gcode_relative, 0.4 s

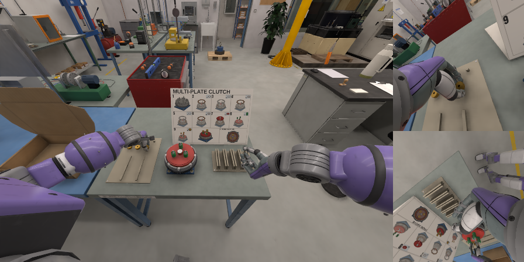R 410 -91 1020, 75 57 -33, -36 -6 -93, 14, tips 14 23 124, 24 50 125, 7 52 125, -10 43 56. L 449 388 880, 0 0 -100, -88 -47 0, 20, tips 15 -29 124, 24 -64 125, 6 -64 125, -10 -41 64. Base. Head 14 45. Camera 82 19 1438, 69 17 -70, 24 -97 0

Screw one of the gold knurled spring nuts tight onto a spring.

T1 G91 G1 X0.0 Y0.0 Z0.0 A0.0 B0.0 C0.0 S13.6
T2 G91 G1 X-0.2 Y-1.2 Z17.5 A0.0 B0.0 C0.0 S4.6
T2 M100 (thumb) 0.1 2.9 0.7
T2 M100 (middle) 0.3 -0.9 -0.2
T2 M100 (ring) 0.0 -0.1 -1.8
